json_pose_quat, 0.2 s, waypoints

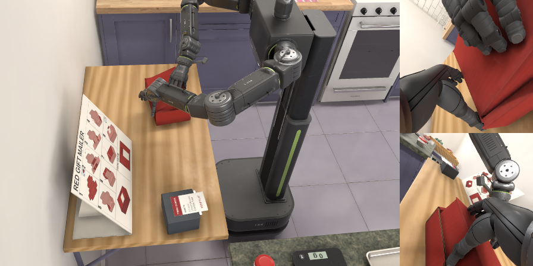R 436 32 105, 9 25 -96, 47 84 26, 81, tips 12 -15 100, 18 92 103, 3 90 105, -10 90 102, -23 87 86. L 565 65 62, 17 1 -99, -18 98 -2, 81, tips 13 10 103, 18 -91 103, 3 -90 105, -11 -90 102, -24 -88 86. Base. Camera 565 1305 1200, -12 -68 -72, -99 12 5
{"right": {"position": [0.436, 0.032, 0.105], "rotation": [0.014, 0.245, 0.960, 0.133], "gripper": 0.081, "thumb": [0.012, -0.015, 0.100], "index": [0.018, 0.092, 0.103], "middle": [0.003, 0.090, 0.105], "ring": [-0.010, 0.090, 0.102], "little": [-0.023, 0.087, 0.086]}, "left": {"position": [0.565, 0.065, 0.062], "rotation": [0.084, -0.091, 0.992, -0.004], "gripper": 0.081, "thumb": [0.013, 0.010, 0.103], "index": [0.018, -0.091, 0.103], "middle": [0.003, -0.090, 0.105], "ring": [-0.011, -0.090, 0.102], "little": [-0.024, -0.088, 0.086]}, "base": [0.000, 0.000, 0.000]}

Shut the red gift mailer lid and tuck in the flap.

{"right": {"position": [0.430, 0.024, 0.098], "rotation": [0.038, 0.260, 0.961, 0.082], "thumb": [0.009, -0.014, 0.101], "index": [0.017, 0.085, 0.106], "middle": [0.004, 0.089, 0.105], "little": [-0.023, 0.088, 0.085]}, "left": {"rotation": [0.085, -0.091, 0.992, -0.004], "thumb": [0.013, 0.011, 0.103], "index": [0.019, -0.091, 0.104], "ring": [-0.011, -0.089, 0.102]}}
